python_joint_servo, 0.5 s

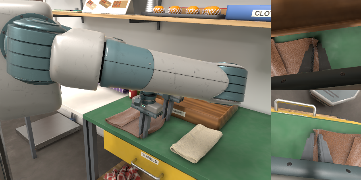R joints 79 20 -106 113 74 -72 74, 466 -11 14, -3 8 -100, -36 93 9, 11. L joints 76 16 -94 78 77 -84 -94, 650 66 14, -2 8 -100, 37 -93 -9, 12. Torso joints 714. Base. Camera 41 -682 529, 46 81 -36, 87 -48 3
right.servo_j([1.381, 0.350, -1.844, 1.968, 1.287, -1.254, 1.299])
right.gripper.move(0.011)
left.servo_j([1.320, 0.281, -1.640, 1.367, 1.339, -1.471, -1.649])
left.gripper.move(0.012)
torso.move(0.714)
base.move(0.000, 0.000, 0.000)

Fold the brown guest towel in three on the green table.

right.servo_j([1.375, 0.330, -1.842, 1.962, 1.283, -1.260, 1.314])
right.gripper.move(0.007)
left.servo_j([1.319, 0.304, -1.639, 1.392, 1.337, -1.470, -1.648])
left.gripper.move(0.008)
